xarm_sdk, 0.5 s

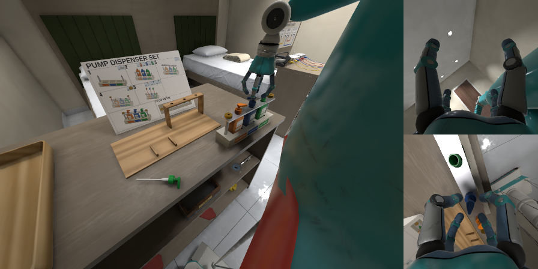R 269 -570 960, 0 -1 -100, -17 99 -1, 44, tips 0 -29 123, 29 0 123, 0 29 123, -28 0 123. L 228 105 1460, -71 -41 57, -59 79 -17, 126, tips 0 73 123, 73 0 123, 0 -73 123, -73 0 123. Base. Head -52 41. Camera 128 -66 1179, 47 -59 -66, -78 -62 0
right.set_servo_cartesian([269.5, -570.2, 960.3, -179.5, 0.2, -170.1])
right.set_gripper_position(299)
right.move_thumb(0.0, -28.6, 123.3)
right.move_index(28.6, 0.0, 123.3)
right.move_middle(0.0, 29.1, 123.1)
right.move_ring(-28.4, 0.0, 122.9)
left.set_servo_cartesian([228.3, 105.1, 1459.6, -17.0, -53.5, 50.7])
left.set_gripper_position(850)
left.move_thumb(0.0, 72.7, 123.1)
left.move_index(72.8, 0.0, 123.1)
left.move_middle(0.0, -72.8, 123.1)
left.move_ring(-72.8, 0.0, 123.1)
base.move(0.0, 0.0, 0.0)
head.move(-51.7, 41.4)

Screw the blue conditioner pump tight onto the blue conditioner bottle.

right.set_servo_cartesian([269.6, -570.4, 925.4, -179.5, 0.2, -174.1])
right.set_gripper_position(303)
right.move_index(29.2, 0.0, 123.3)
right.move_middle(0.0, 29.4, 123.2)
right.move_ring(-28.3, 0.0, 122.9)
left.set_servo_cartesian([228.3, 105.2, 1459.5, -17.0, -53.5, 50.7])
base.move(0.0, -0.1, 0.0)
head.move(-51.6, 41.3)
